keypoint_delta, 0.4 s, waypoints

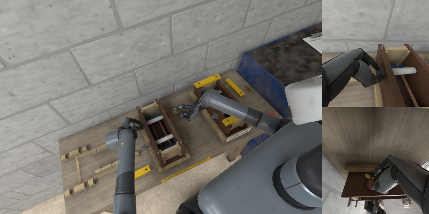R 1 847 549, -99 7 10, 3 93 -37, 6, tips 17 30 123, 25 60 124, 6 45 63, -14 43 56. L -202 845 470, 59 77 26, 54 -13 -83, 7, tips 17 -28 123, 24 -58 126, 6 -45 64, -14 -43 56. Base. Camera 931, -8 82 57, 100 10 0

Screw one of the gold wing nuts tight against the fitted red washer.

R498500498500506500500495505t504517495i499482493m500500500r500500501 L501500500495501506503499494t502493498i499507498m500500500r500500500 B500500500
